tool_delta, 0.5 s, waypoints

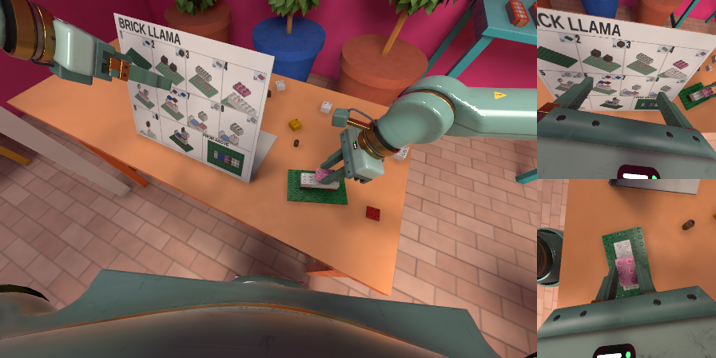R 142 374 218, -41 91 3, 8 0 100, 31. L -236 201 338, 41 71 57, 81 0 -58, 110. Base. Camera 452, 0 88 47, 100 0 0

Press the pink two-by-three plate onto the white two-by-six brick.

R497498507500500500469 L500501499499500501500 B500500500
